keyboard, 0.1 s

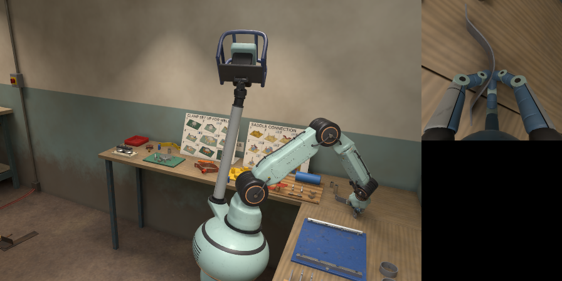R 763 810 1389, 22 76 60, 94 0 -35, 0, tips 0 -9 146, 5 4 146, -6 4 146. Base. Camera 1685, 1 32 95, 100 -3 0

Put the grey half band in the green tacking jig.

> r5 z24
